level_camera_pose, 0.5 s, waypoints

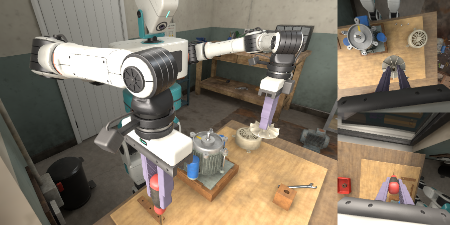R -28 337 255, 0 100 0, -71 0 71, 28. L 319 350 535, 1 100 -1, 71 0 71, 23. Base. Camera 597, -1 49 87, 100 2 0
R493584314500600500429500571028 L580587384501600499571500571023 B500500500

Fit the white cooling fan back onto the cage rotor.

R493584314500600500429500571000 L544586385500600499571500571000
